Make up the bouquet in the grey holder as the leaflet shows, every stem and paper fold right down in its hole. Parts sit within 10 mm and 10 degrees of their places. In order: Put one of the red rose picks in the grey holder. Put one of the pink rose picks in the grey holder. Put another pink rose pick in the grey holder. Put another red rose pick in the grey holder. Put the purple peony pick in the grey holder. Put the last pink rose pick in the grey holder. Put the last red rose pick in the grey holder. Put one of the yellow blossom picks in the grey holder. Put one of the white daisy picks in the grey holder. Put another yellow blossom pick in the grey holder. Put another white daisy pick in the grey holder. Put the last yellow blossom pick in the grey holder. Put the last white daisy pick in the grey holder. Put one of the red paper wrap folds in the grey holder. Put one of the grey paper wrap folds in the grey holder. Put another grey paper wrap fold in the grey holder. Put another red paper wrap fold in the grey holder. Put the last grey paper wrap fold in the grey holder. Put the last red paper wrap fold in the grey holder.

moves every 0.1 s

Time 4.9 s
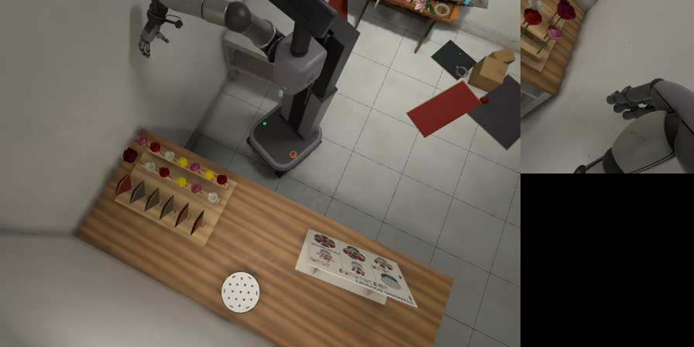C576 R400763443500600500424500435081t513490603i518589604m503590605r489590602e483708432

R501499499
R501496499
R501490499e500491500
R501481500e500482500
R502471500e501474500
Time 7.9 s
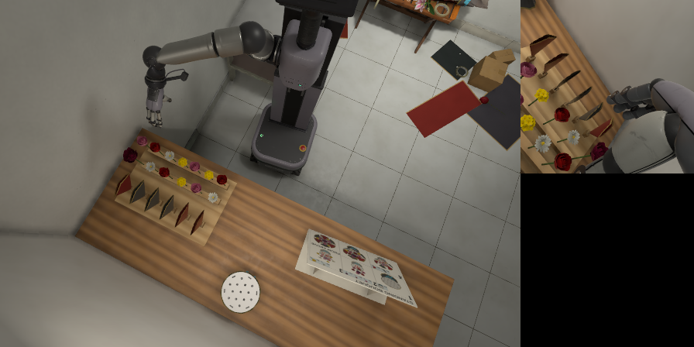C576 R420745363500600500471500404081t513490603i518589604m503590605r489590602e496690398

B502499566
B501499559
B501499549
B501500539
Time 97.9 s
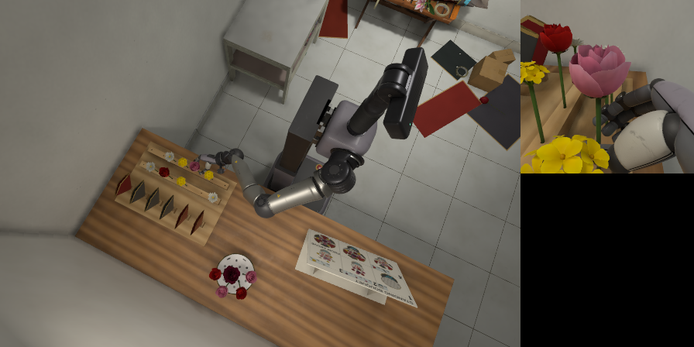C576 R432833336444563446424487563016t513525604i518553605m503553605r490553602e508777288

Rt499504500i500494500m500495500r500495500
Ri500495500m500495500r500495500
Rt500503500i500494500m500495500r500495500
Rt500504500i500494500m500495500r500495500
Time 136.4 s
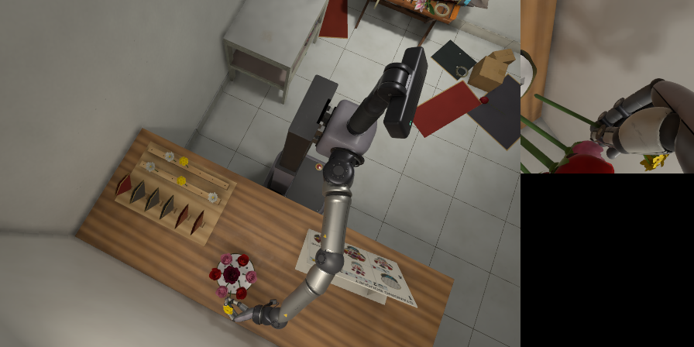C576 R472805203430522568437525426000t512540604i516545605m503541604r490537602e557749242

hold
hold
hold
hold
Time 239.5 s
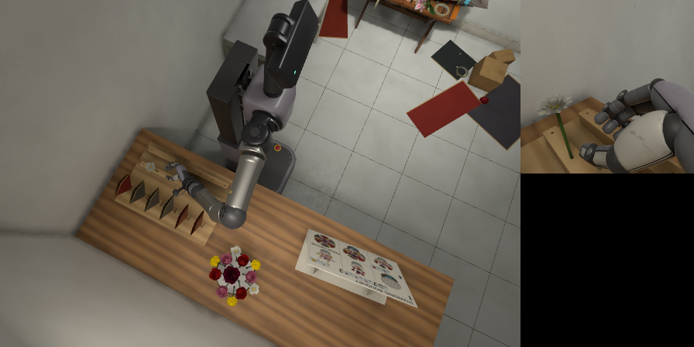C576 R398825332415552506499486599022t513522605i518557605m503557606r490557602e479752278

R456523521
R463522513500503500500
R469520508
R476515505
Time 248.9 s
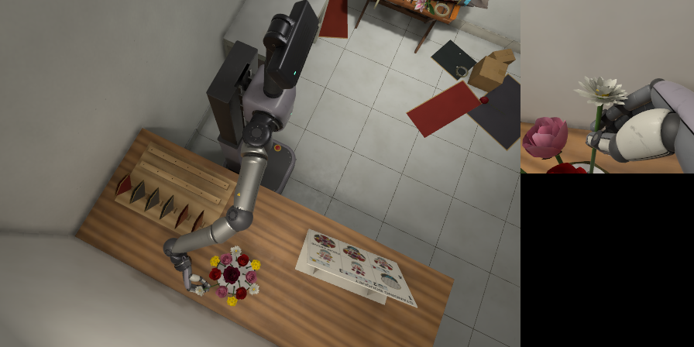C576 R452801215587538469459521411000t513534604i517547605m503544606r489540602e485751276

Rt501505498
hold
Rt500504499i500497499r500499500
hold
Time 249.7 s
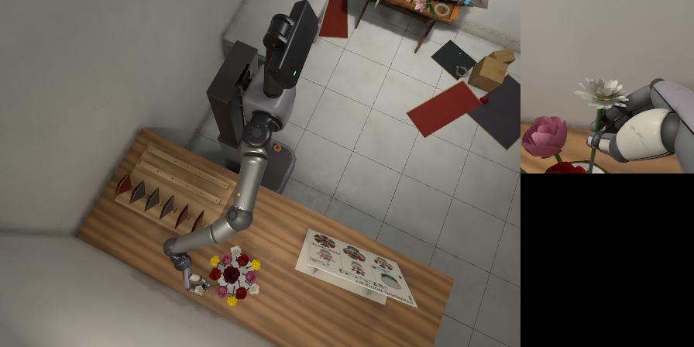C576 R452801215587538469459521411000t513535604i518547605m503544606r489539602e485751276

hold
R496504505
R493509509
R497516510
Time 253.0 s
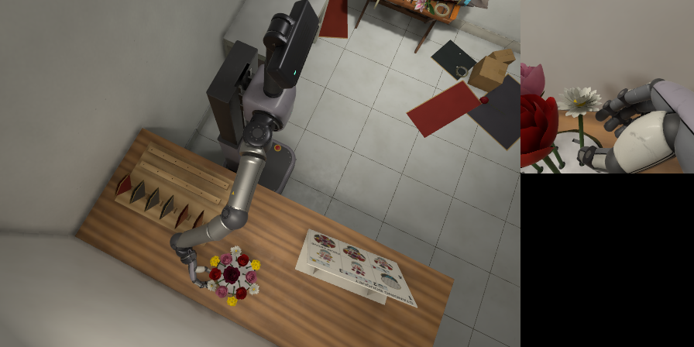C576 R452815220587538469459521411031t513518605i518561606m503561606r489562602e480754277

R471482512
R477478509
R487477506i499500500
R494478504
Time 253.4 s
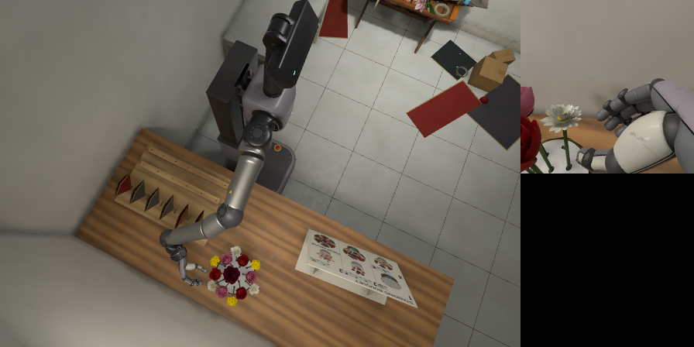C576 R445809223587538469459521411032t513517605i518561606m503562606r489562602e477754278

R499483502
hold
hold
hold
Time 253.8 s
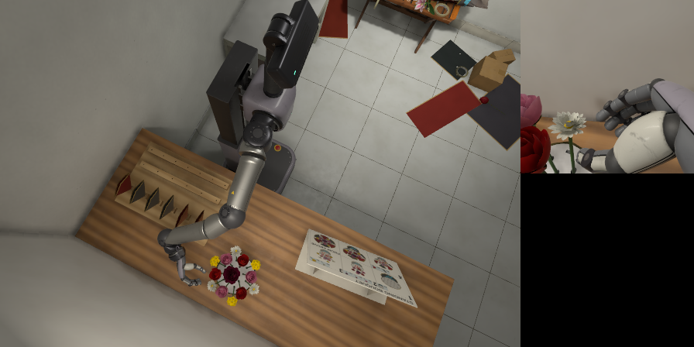C576 R445806223587538469459521411032t513517605i517561606m503562606r489562602e478753278

hold
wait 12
Re472466511
hold
Re467463514
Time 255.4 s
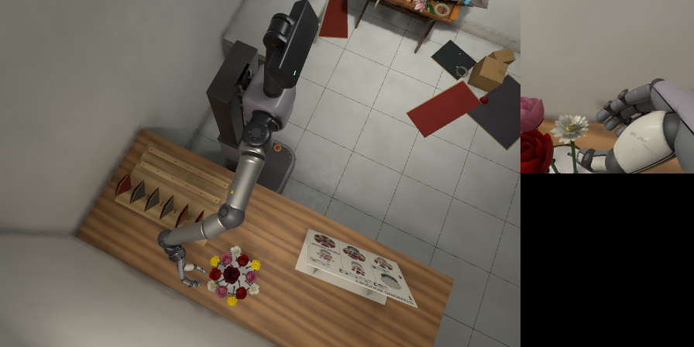C576 R445805222587538469460520411032t513517605i517561606m503562606r489562602e478750278

hold
R498507507e471477514
Re476484512
hold
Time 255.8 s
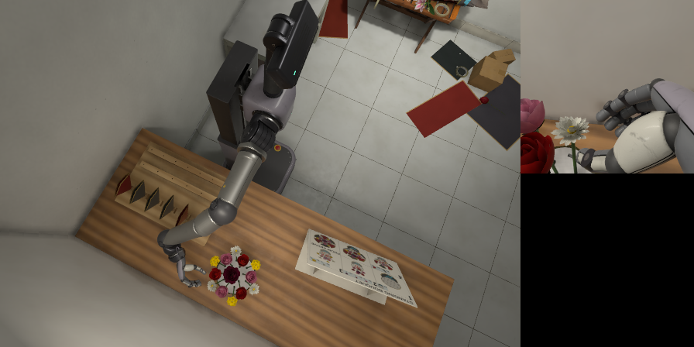C576 R445805223587538469459520411032t513517605i517561606m503562606r489562602e471743281

hold
hold
hold
hold
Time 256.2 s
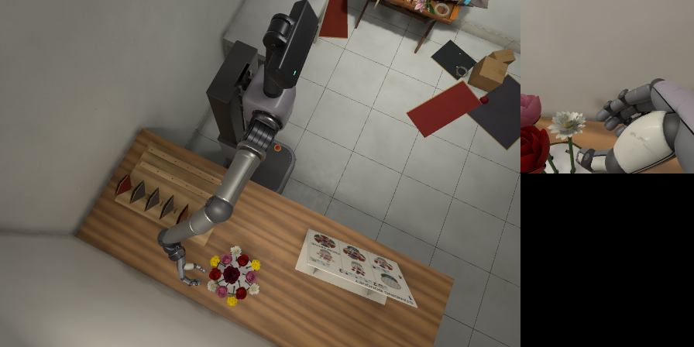C576 R444806223587538469459521411032t513517605i517561606m503562606r489562602e469742282

hold
R496495508502501500500
R491490517505503501500e506493498
R485481527509505503500e514486496
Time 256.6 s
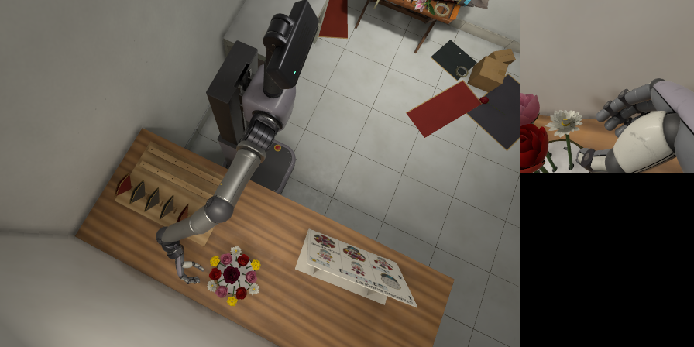C576 R442805226586539469458523412032t513517605i517561606m503562606r489562602e469741282

R483473534512507504500e519481495
R484465537515508506500
R487460537517510507500
R490459534519511508500
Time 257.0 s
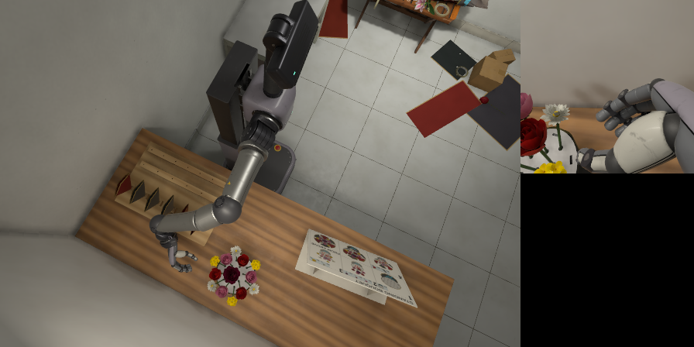C576 R437795237581550468448534422032t513517605i517561606m503562606r489562602e476733281

R494460530520512508500
R496463526520512509500
R498465524519513510500e535475502
R499468522519513511500e535479502
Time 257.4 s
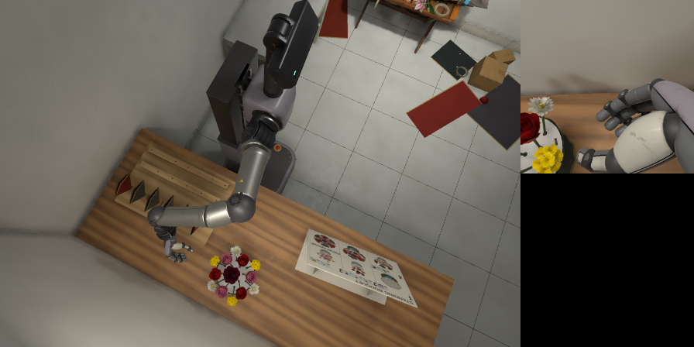C576 R435784245570564469434543438032t513517605i517561606m503562606r489562602e487724281

R500470522518514511500
R500472522518514512500
R501474522517515512500
R501476523516515512500
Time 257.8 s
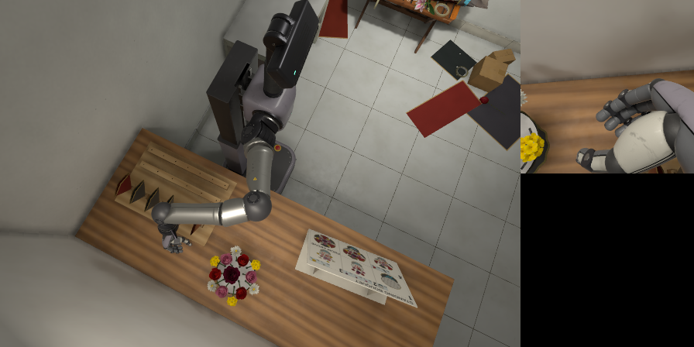C576 R434776252557578473420544458032t513517605i517561606m503562606r489562602e499719281

R502478524515516513500
R502483526515516513500
R503488528514517513500
R504497529513517513500
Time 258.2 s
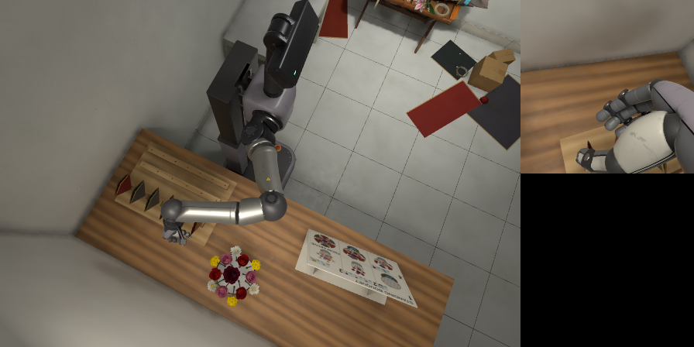C576 R434771261541589477409537480032t513517605i517561606m503562606r489562602e510721281

R505505528512518512500e532522498
R505513527512518512500
R505520525512519512500
R504526522511519512500
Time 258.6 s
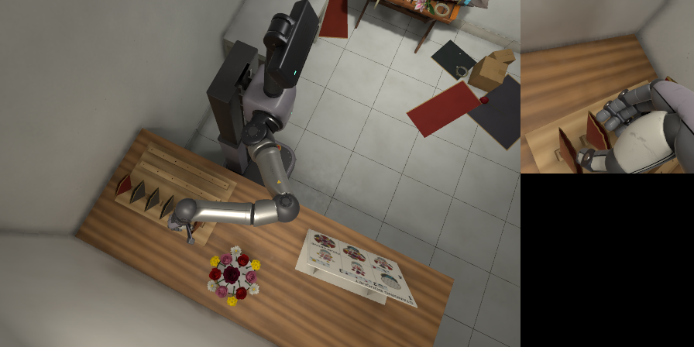C576 R435775269524595483403525504032t513517605i517561606m503562606r489562602e520728281

R504531520511520512500
R504538517510520512500
R504544515510520512500e520542501
R503552512509520511500
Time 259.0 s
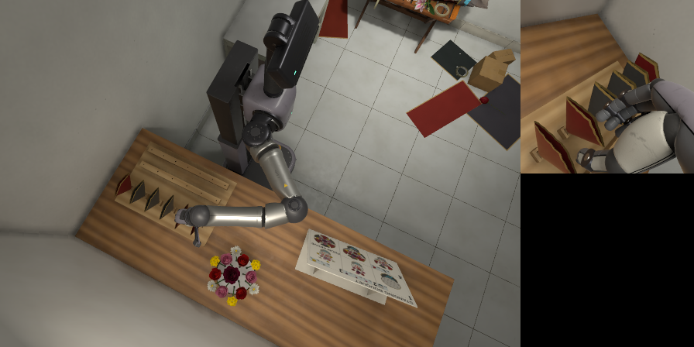C576 R435788274509599490404511527032t513517605i517561606m503562606r489562602e528738281

R503557510508519510500
R502557506506515507500
R501553504505511505500
R501545502e499526500
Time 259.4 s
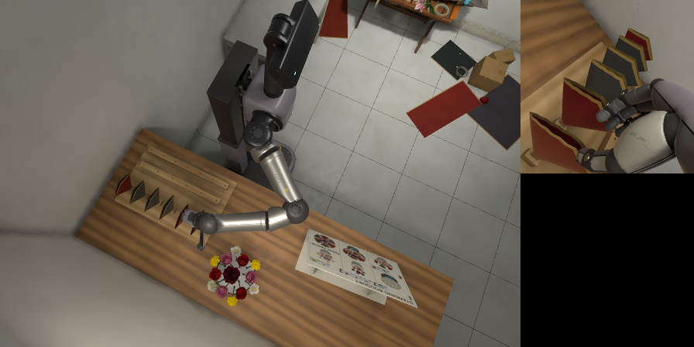C576 R435806276500600496409501542032t513517605i517561606m503562606r489562602e531750282

R500538501e497518499
R500529500e497513499
R500522501
R501513501
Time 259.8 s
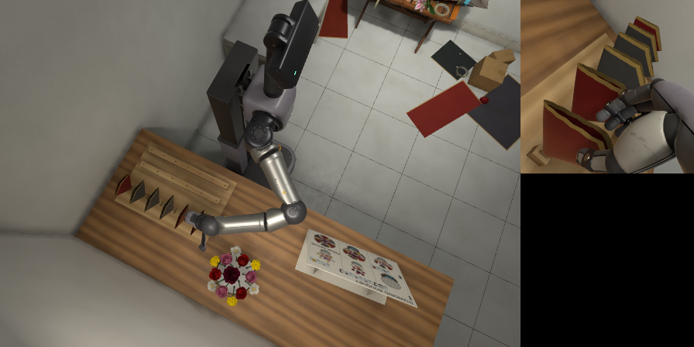C576 R435815276499600497410500544032t513517605i517561606m503562606r489562602e530755281

hold
hold
hold
hold
Rt500505500i500494500m500495500r500496500
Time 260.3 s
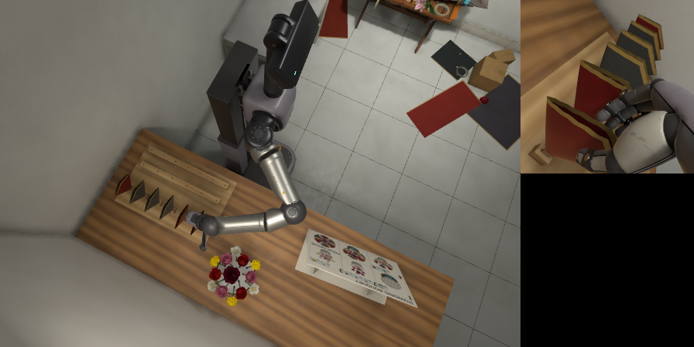C576 R435816276499600497410500544032t513517605i517561606m503562606r489562602e530756281

Rm500494500r500495500
Rt500505500i500493500r500495500
Rt500505500i500493500m500494500r500495500
Rt500504500i500493500m500494500r500495500
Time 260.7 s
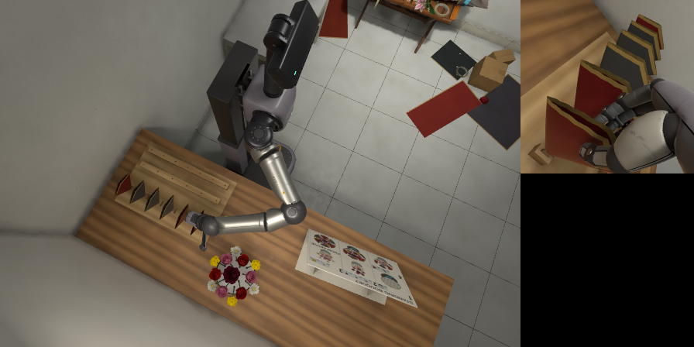C576 R435816276499600497410500544018t513523605i517553606m503555606r489556602e530756281

Rt500504500i500493500m500494500r500495500
Rt500504500i500493500m500494500r500495500
Rt500505500i500493500m500494500r500495500
Rt500505500i500494499m500494499r500495500
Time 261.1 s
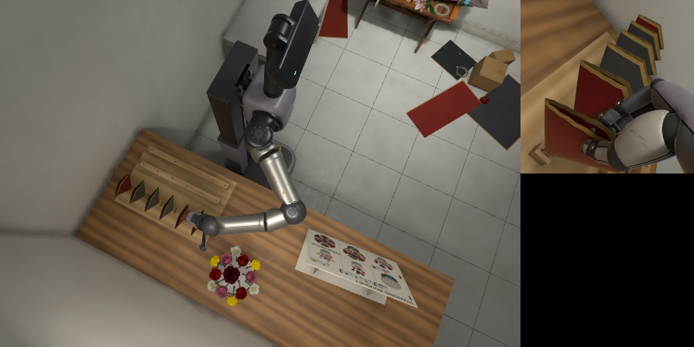C576 R435816276499600497410500544008t513526605i517547607m503548606r489550602e530756281

Rt499500500i500498499m500494500r500495500
Rt500511497i500491497m501497499r500490500
Rt503528487i499482492m501494496
Rt506542475i498474486m501490493
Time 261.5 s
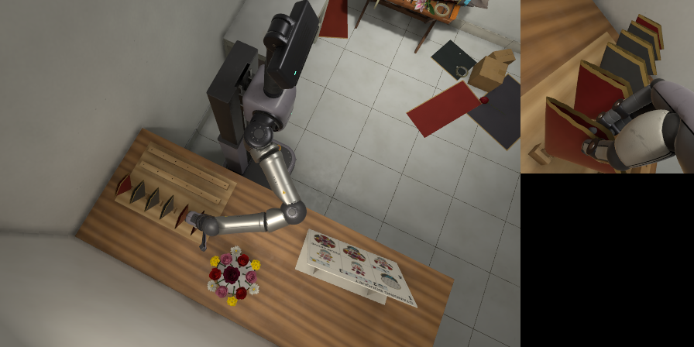C576 R435816276499600497410500544005t513527605i517545606m504545605r489543603e530756281

Rt507544471i497472484m501489493r502492496
R500498500i498470483m501488493r502490495
R500495500t506542472
R501490500t505542472r502492496
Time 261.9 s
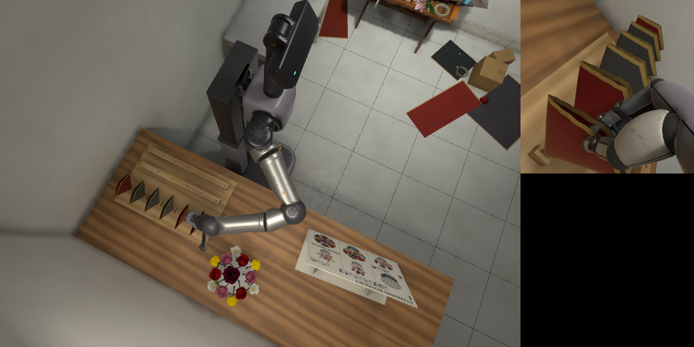C576 R435816276499600497410500544004t514528604i518545606m501544604r488542603e530756281

R501482501m502489494r503491496
R501475501
R501473501
R501475501i497470482m503491495r501494497
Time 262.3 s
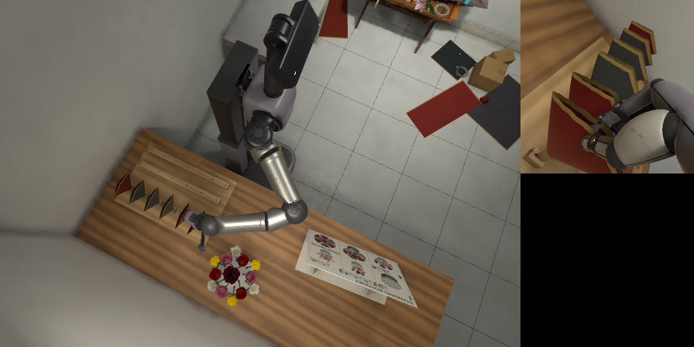C576 R435809276499600497410500544003t516528604i518545606m502542604r490539602e530753281

R501479501
R501484501
Rt501542472
R500495501
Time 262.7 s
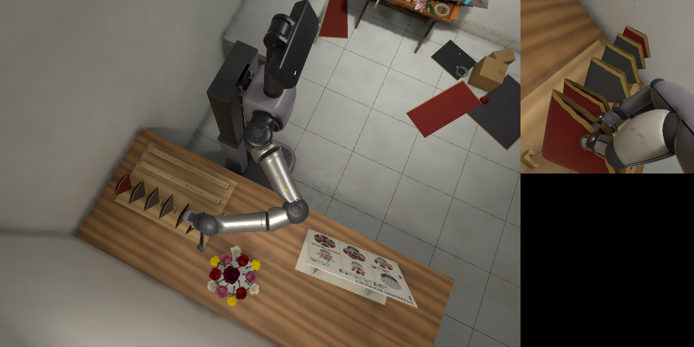C576 R435804276499600497410500544003t517528604i518545606m507543604r490539602e531751282

hold
hold
hold
R501494493499499499500
R501489484498497498500
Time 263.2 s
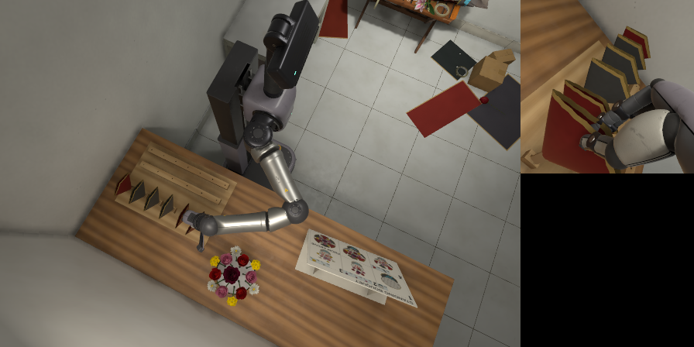C576 R435804275499600496410501543003t517528604i518545606m507543604r490539602e531751282

R500486470497494495500e491495495
R499486459496492493500
R498486452495488490500t499542472
R496484450494485487500
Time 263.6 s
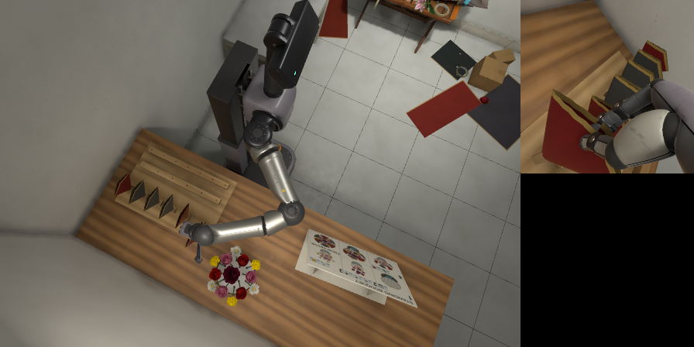C576 R435800262508599493407510534004t517528604i518545606m507543604r490539602e527749280

R495482452493483486500
R494481456493482485500
R494481461493481485500
R495481464494481485500
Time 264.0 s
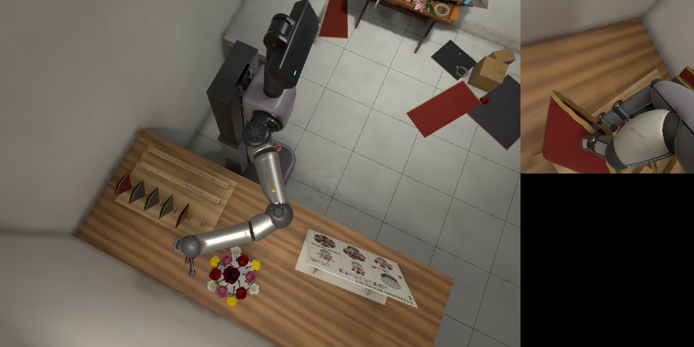C576 R434794247526596490405527514004t516528604i518545606m507543604r490539602e517740277

R497481464494481486500e464486496
R499482463495481487500
R502486461496483489500
R505490461497485490500
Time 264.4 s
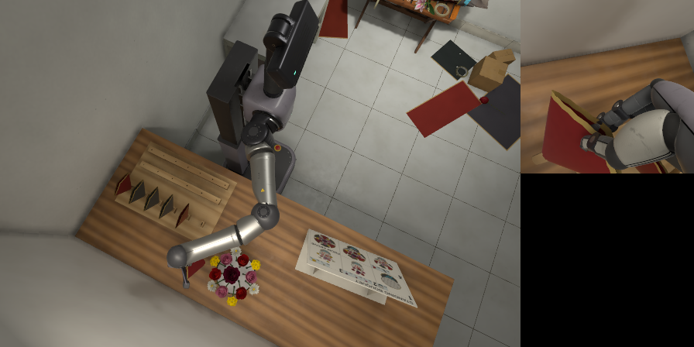C576 R434789235541591492409541494004t516528604i518545606m507543604r490539602e506736276

R507497465498488492500
R509503471498492494500
R510508481498495497500
R510510491
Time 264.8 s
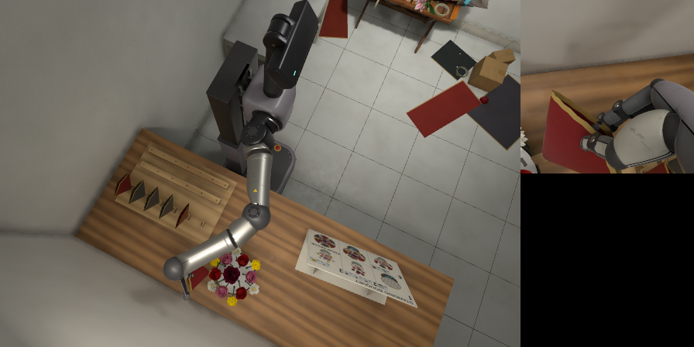C576 R437790226547588495412546485004t516528604i518545606m507543604r490539602e499736276

R507508497
Rt499542472i496470482r501495497
R502501501500500500500
R501500501
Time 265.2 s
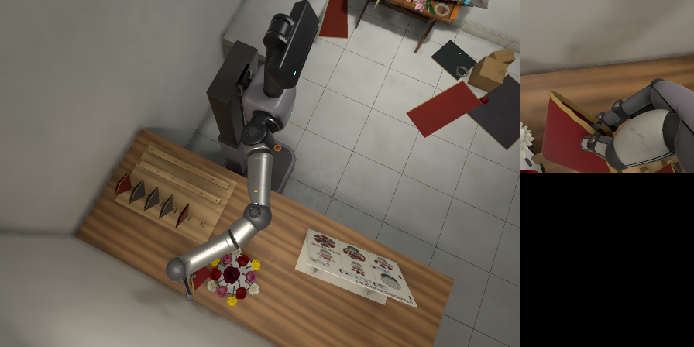C576 R438791226547588494413546485004t516528604i518545606m507543604r490540602e500737276

hold
hold
R502502501
R503505501
R504507501
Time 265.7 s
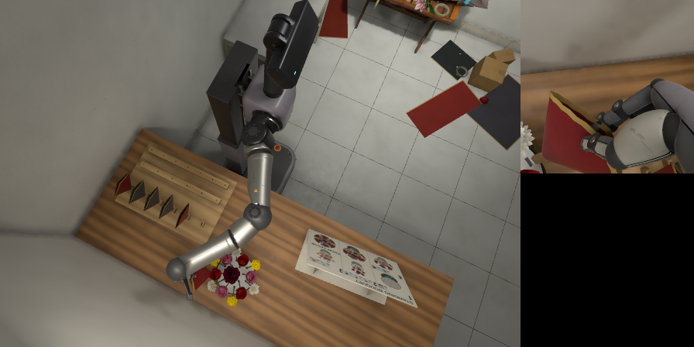C576 R438792226548588495413546485004t516528604i518545606m507543604r490540602e500737276

R504507501
R505507501
R506508501
R507508501
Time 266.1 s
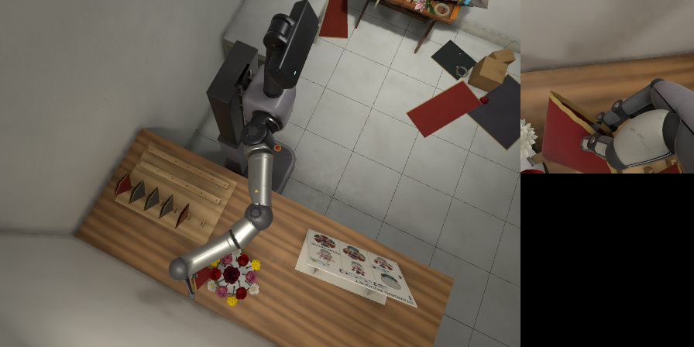C576 R439795226547588495413546485004t516528604i518545606m507543604r490540602e501737276

R508509501
R508511501
R509514502t498543472i496471483m497490495r501493496
R510515503
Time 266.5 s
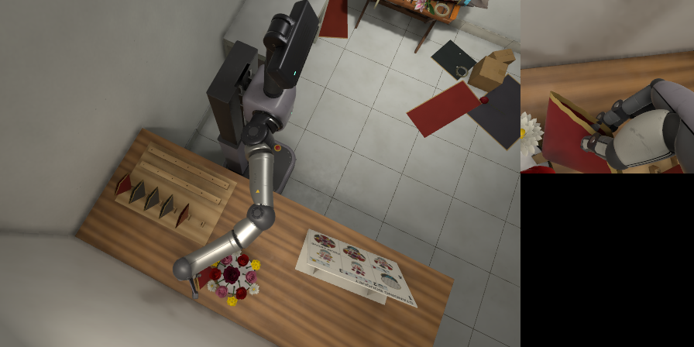C576 R442799226548588495413546485004t515528604i518545606m506543604r490540602e503738275

R510515503m498491496
R509512503m501496498r502491495
R506509502t500542472i496470482m502497499r503490495e504507499
Rm501495498e501505499
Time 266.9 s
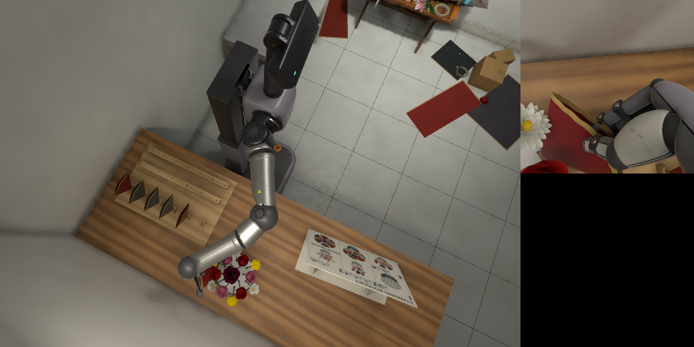C576 R444803226547588494413546485004t514528604i518545606m503544605r489541602e505738275

Rm500494497
R502501501m500493496r499495497
Rr497497497
Rm501494497r498496497
